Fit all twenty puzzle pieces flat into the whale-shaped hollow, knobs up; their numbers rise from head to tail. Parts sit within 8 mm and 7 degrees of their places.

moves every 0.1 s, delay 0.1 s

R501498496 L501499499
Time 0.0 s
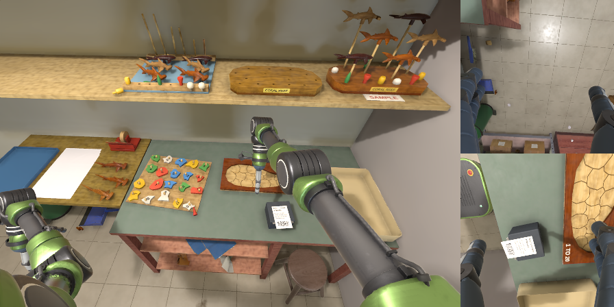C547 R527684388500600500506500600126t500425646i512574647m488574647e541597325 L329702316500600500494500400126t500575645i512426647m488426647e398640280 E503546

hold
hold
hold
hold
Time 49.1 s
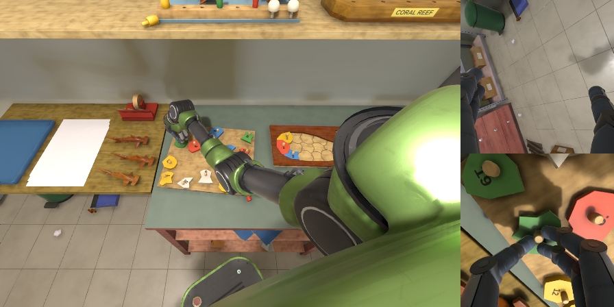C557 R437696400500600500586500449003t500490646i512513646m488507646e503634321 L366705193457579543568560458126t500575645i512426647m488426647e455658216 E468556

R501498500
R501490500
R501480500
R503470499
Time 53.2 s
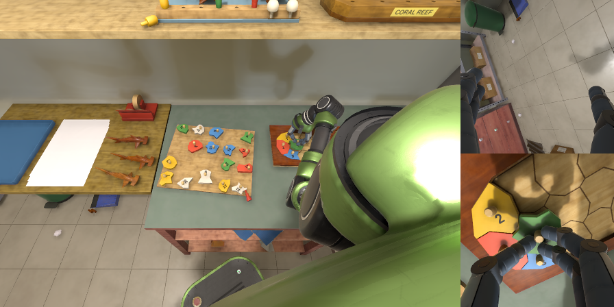C557 R575691394505600498590494456003t500490646i512513646m488507646e555648309 L366705194457579543568560458126t500575645i512426647m488426647e454658216 E468556

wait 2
R500500499500499501500
R500501499500497503500
R501502498500496504500
R501504499
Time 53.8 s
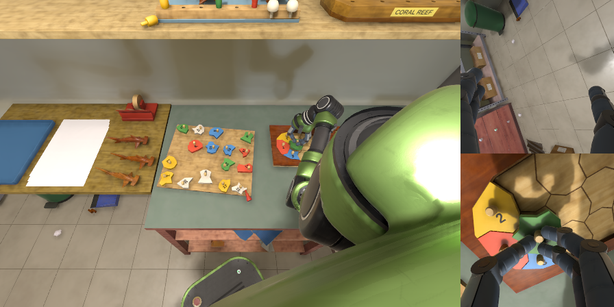C557 R575691394504600498590495458003t500490646i512513646m488507646e555648309 L366705194457579543568560458126t500575645i512426647m488426647e454658216 E468556

R500505498
R500506499
R499506499
R499507499
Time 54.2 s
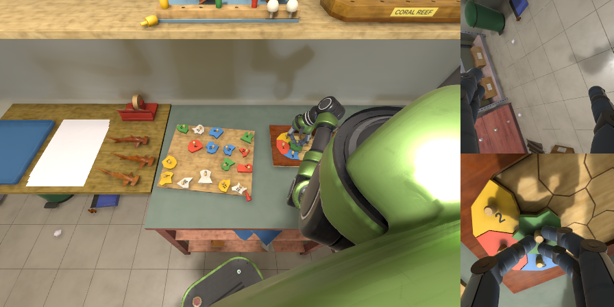C557 R575693394502600498591497459003t500490646i512513646m488507646e556648309 L366705194457579543568560458126t500575645i512426647m488426647e454658216 E468556

R499507498
R500507498
R500505498
R501503498502500502500
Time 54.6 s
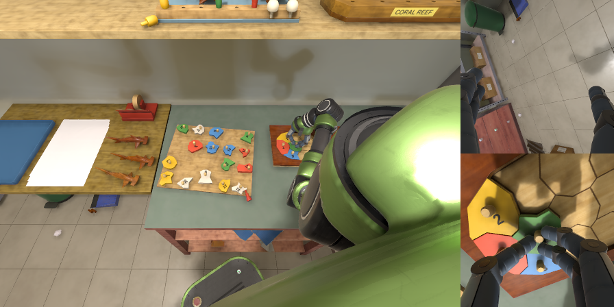C557 R575695394502600498591497460003t500490646i512513646m488507646e556648309 L366705194457579543568560458126t500575645i512426647m488426647e454658216 E468556

hold
hold
hold
hold
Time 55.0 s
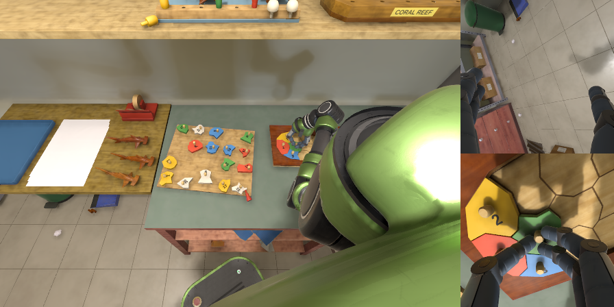C557 R575696394500600499591500459003t500490646i512513647m488507646e556648309 L366705194457579543568560458126t500575645i512426647m488426647e454658216 E468556

Ri500498500
Rt500501500i500499500
R500500499501499500500t500499500i500501500m500501500
Rt500498500i500502500m500503500
Rt500496500i500504500m500504500
R500497499t500495500i500505500m500505500
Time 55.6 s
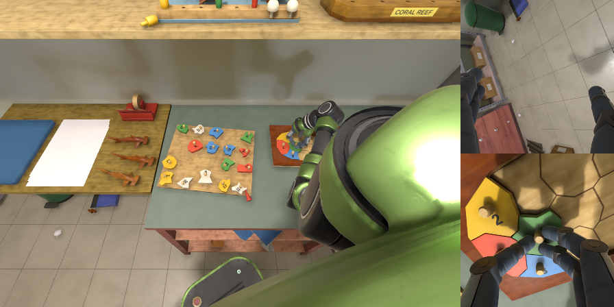C557 R575696394500600500592500460008t500487646i512516647m488510646e556648308 L366705194457579543568560458126t500575645i512426647m488426647e454658216 E468556

R500489499t500489500i500509500m500511501
R499480498i500505500m500510501
R492473496500499500500i500502500
R482472492500498500500t500498500m500504500
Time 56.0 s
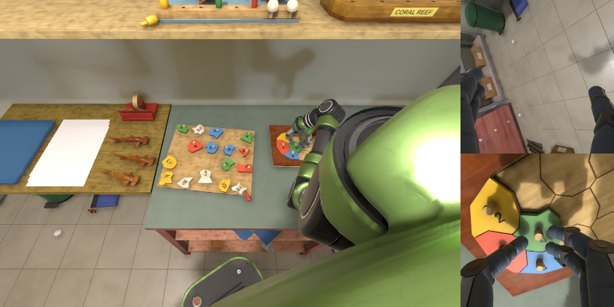C557 R574692393500600500592500460025t500478646i512522647m488519647e556648308 L366705194457579543568560458126t500575645i512426647m488426647e454658216 E468556

R466475486500496500500
R452480480500494500500
R437485474500492500500
R427488471500490500500
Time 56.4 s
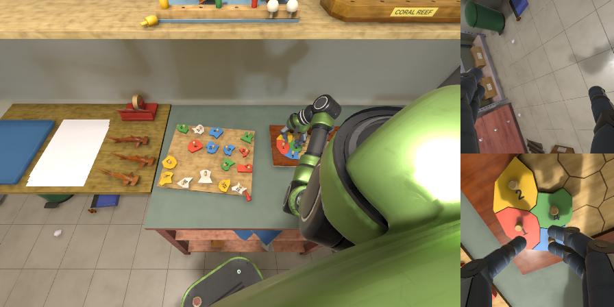C557 R562685389501600500594500465026t500478646i512521647m488521647e550651304 L366705194457579543568560458126t500575645i512426647m488426647e454658216 E468556

R421492468500489501500
R418495467500488501500
R417498467500487501500
R417499467500486501500
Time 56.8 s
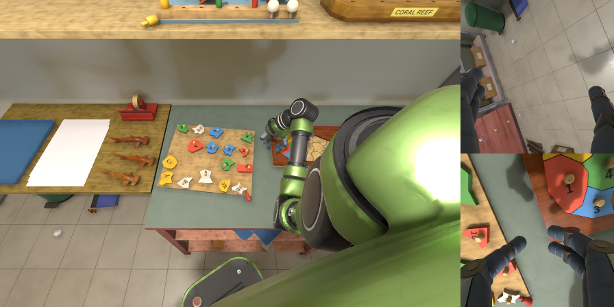C557 R534683378501600501598500479026t500478646i512521647m488521647e542655294 L366705194457579543568560458126t500575645i512426647m488426647e455658216 E468556

R417499466499486501500
R417499466499485501500
R417500466500485501500
R418501467500484501500
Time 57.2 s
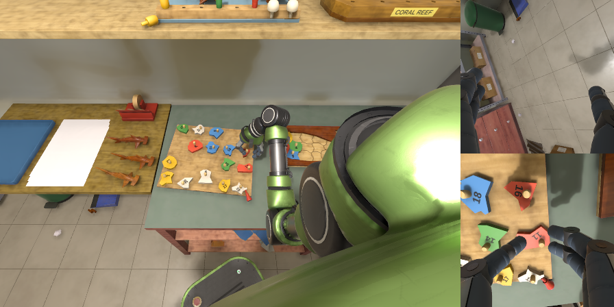C557 R509683368500600500600500494026t500478646i512521647m488521647e537657287 L366705194457579543568560458126t500575645i512426647m488426647e455658216 E468556

R418505467500484501500
R419508468500484501500
R423513469500485501500
R430516472500486501500
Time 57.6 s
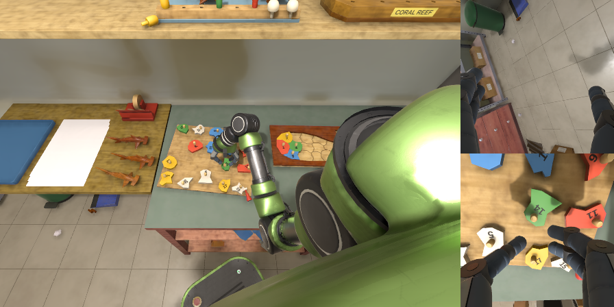C556 R487685360500600500600500509026t500478646i512521647m488521647e533657285 L366705194457579543568560458126t500575645i512426647m488426647e455658216 E468556

R445516478500488501500
R460513484500491501500
R476509491
hold
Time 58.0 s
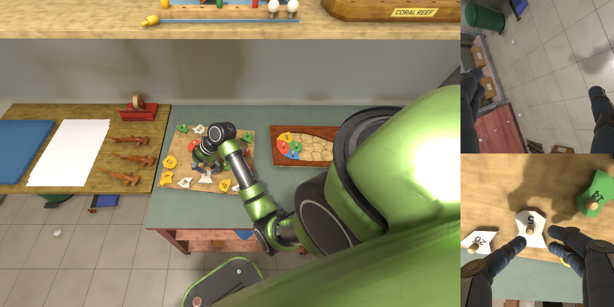C556 R472690354500600500598500520026t500478646i512521647m488521647e531657285 L366705194457579543568560458126t500575645i512426647m488426647e455658216 E468556

hold
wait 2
R501499499
R501500499t500505500i500496500m500496500
R501504498i500495500m500495500
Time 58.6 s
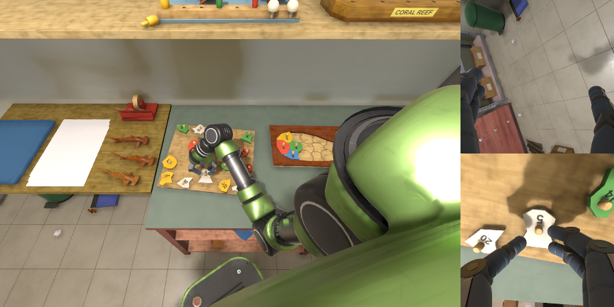C557 R471690353500600500598500521026t500478646i512521647m488521647e530657285 L366705194457579543568560458126t500575645i512426647m488426647e455658216 E468556

R502509498t500505500i500495500m500495500
R502513498t500505500i500495500m500495500
R502514499t500505500i500495500m500495500
R501512499t500505500i500495500m500495500
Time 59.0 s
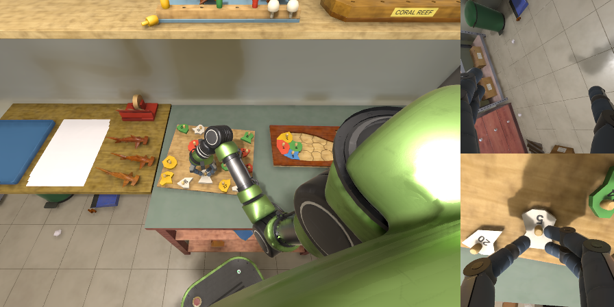C556 R471693353500600500598500521014t500484646i512515647m488515647e531657284 L366705194457579543568560458126t500575645i512426647m488426647e455658216 E468556

R501509499t500506500i500495500m500495500
R501505499t500505500i500495500m500495500
R501503499t500501500i500499500m500495500
Rm500495500
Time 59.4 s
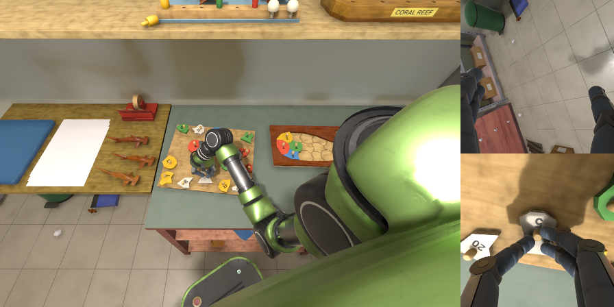C556 R471695353500600501598500521004t500489646i512512647m488509647e531657283 L366705194457579543568560458126t500575645i512426647m488426647e455658216 E468556

Rt500503499i500497499m500499500
Rt500505498i500496499m500500499
hold
hold
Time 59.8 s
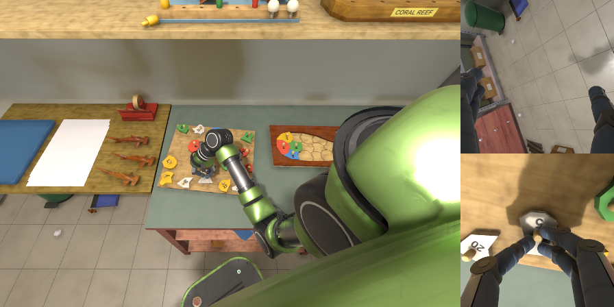C556 R471696353500600500598500521003t500490646i512512647m488507646e531657283 L366705194457579543568560458126t500575645i512426647m488426647e455658216 E468556

R501490499
R501480500
R502470501500499500500
R506466503500497500500
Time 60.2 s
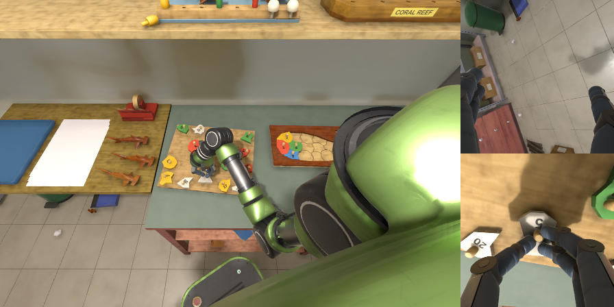C557 R471691353500600500598500521003t500490645i512513648m488507646e531657284 L366705194457579543568560458126t500575645i512426647m488426647e455658216 E468556

R517468508500492500500
R531473515501485501500
R548478523506480504500
R562482529513476508500
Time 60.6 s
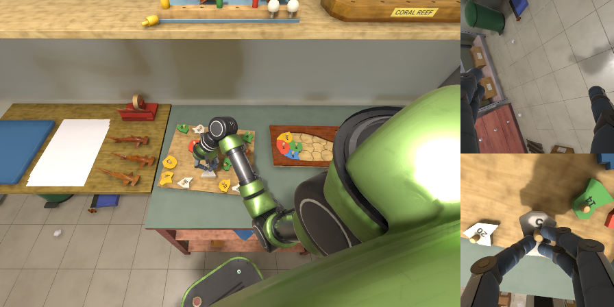C556 R479683357498600502595501532003t500490645i512513648m488507646e531656288 L366705194457579543568560458126t500575645i512426647m488426647e455658216 E468556

R571485532524476509500
R575487532534475508500
R571489529540474501500
R565491527543471492500t500502500i500494498
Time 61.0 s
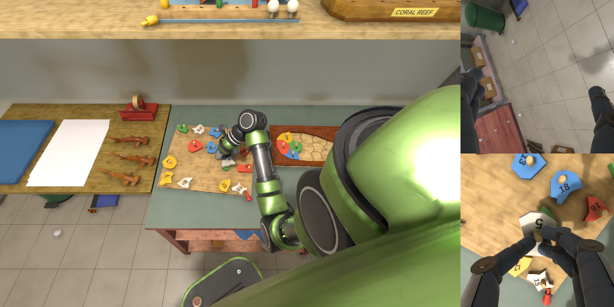C557 R500679368486595529583496556003t500490645i512513648m488507646e536657282 L366705194457579543568560458126t500575645i512426647m488426647e455658216 E468556

R556492523542468482500
R549494521539464473500
R542495518534462467500
R537496516528460462500
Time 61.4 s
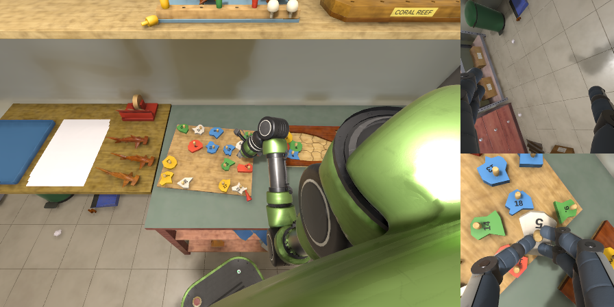C556 R518676377488576564548448570003t500489646i512512648m488507646e538658274 L366705194457579543568560458126t500575645i512426647m488426647e455658216 E468556

R534496515522459459500
R532497514516458456500
R530498514509457455500
R530500514503457454500
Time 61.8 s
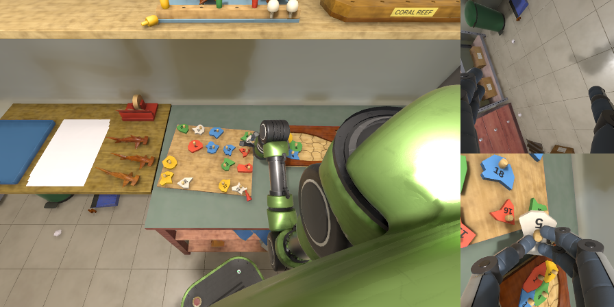C556 R526675381490568572495427568003t500489646i512512648m488507646e538658274 L366705194457579543568560458126t500575645i512426647m488426647e455658216 E468556

R530501515496458454500
R532502517489459455500
R536503520482459457500
R541504523475460461500
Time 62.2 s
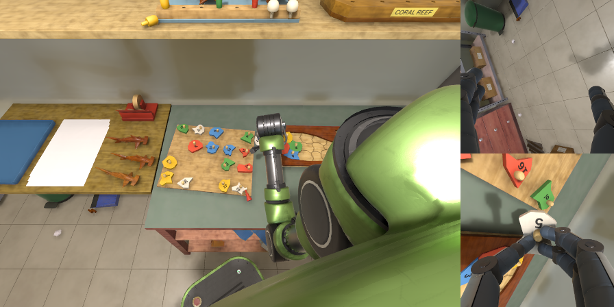C556 R536676386493577563436448556003t500489646i512512648m488507646e537657282 L366705194457579543568560458126t500575645i512426647m488426647e455658216 E468556

R549505528466462468500
R558506532460464476500
R567507537455467487500
R574509539456468497500
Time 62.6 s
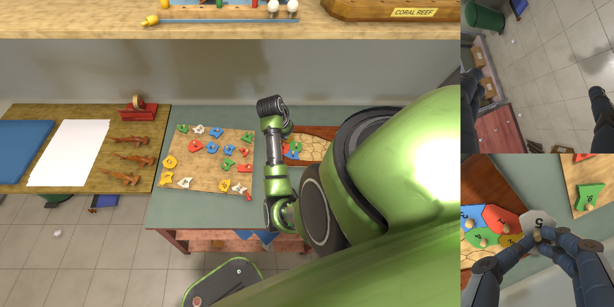C557 R555680396500598522406492533003t500489646i512512648m488507646e538652304 L366705194457579543568560458126t500575645i512426647m488426647e455658216 E468556

R574509537467466501500
R570510532481463501500
R557513525493466501500
R543518518499472501500
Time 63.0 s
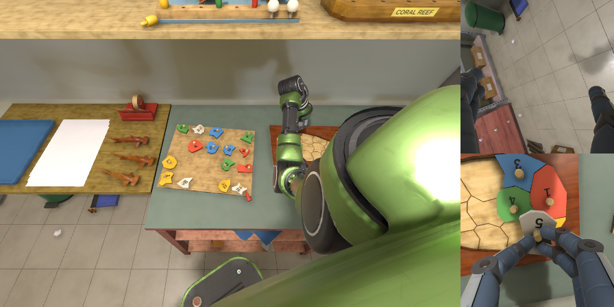C557 R575683406495600497400495498003t500489646i512512648m488507646e546642322 L366705193457579543568560458126t500575645i512426647m488426647e454658216 E468556

R526522511502482500500
R513524506
R504518502502496500500
R501510500
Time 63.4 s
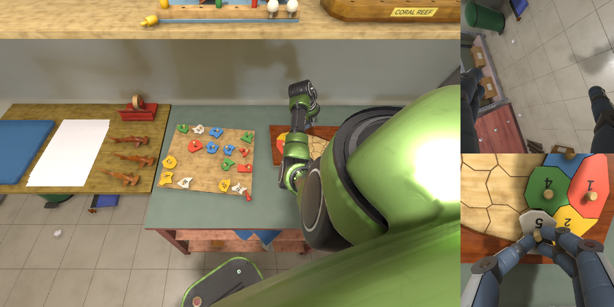C557 R580690408495600498401495487003t500489646i512512648m488507646e549641323 L366705194457579543568560458126t500575645i512426647m488426647e454658216 E468556

hold
hold
hold
hold
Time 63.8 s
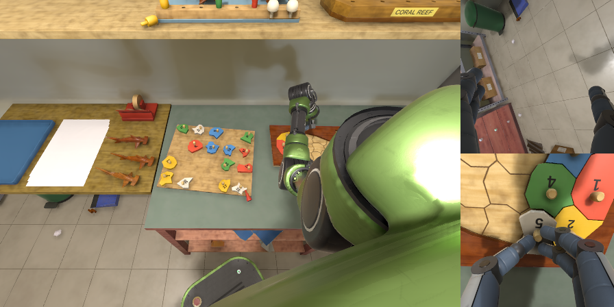C557 R580691408495600498401495487003t500489646i512512648m488507646e549641322 L366705194457579543568560458126t500575645i512426647m488426647e454658216 E468556

R499500499501499499500
R499500499501497499500
R500502499502495499500
R500503499501496499500
R500505498
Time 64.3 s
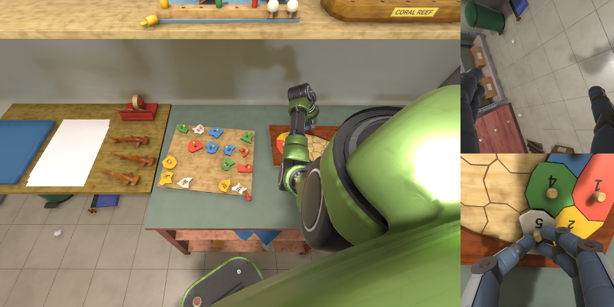C557 R580691408496600499401496483003t500489646i512512648m488507646e548642321 L366705194457579543568560458126t500575645i512426647m488426647e454658216 E468556

R500505499
R500506499
R500507499
R500507499
